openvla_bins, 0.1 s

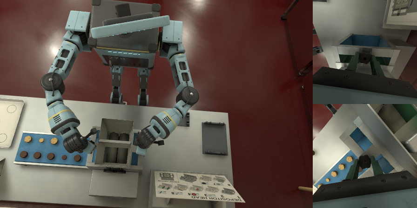R -348 214 1233, 8 20 98, 83 53 -17, 34. L -80 234 1246, -15 37 92, -23 89 -40, 34. Base. Camera 1506, 7 -40 -91

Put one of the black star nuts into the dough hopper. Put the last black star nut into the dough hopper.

128 128 128 118 128 136 73 128 128 128 125 127 139 73 128 128 128
